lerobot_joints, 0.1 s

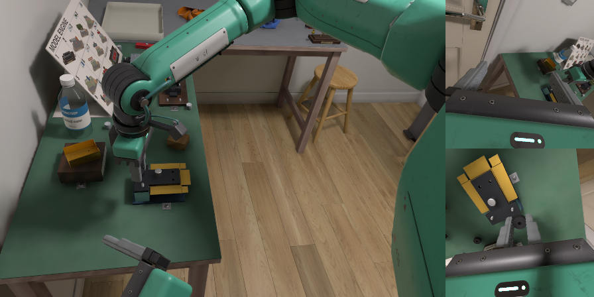R joints 83 52 -105 104 -100 71 -133, 551 -279 844, 0 0 -100, -14 99 0, 22. L joints 7 14 -44 139 -16 -75 -130, 470 28 984, 86 -31 -40, -17 -92 35, 110. Torso joints 656. Base. Camera 318 155 1379, 10 -72 -69, -97 -23 10
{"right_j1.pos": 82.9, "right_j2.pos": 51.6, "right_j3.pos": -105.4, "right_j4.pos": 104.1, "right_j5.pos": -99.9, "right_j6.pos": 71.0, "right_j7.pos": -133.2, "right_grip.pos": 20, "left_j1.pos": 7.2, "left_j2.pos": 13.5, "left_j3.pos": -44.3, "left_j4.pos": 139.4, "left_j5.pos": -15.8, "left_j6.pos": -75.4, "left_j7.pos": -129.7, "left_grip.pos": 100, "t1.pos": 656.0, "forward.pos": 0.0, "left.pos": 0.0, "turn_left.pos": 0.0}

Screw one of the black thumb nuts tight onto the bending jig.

{"right_j1.pos": 82.0, "right_j2.pos": 51.2, "right_j3.pos": -105.7, "right_j4.pos": 102.0, "right_j5.pos": -100.3, "right_j6.pos": 69.5, "right_j7.pos": -142.1, "right_grip.pos": 0, "left_j1.pos": 7.2, "left_j2.pos": 13.5, "left_j3.pos": -44.3, "left_j4.pos": 139.4, "left_j5.pos": -15.8, "left_j6.pos": -75.4, "left_j7.pos": -129.7, "left_grip.pos": 100, "t1.pos": 656.0, "forward.pos": 0.1, "left.pos": 0.1, "turn_left.pos": 0.0}
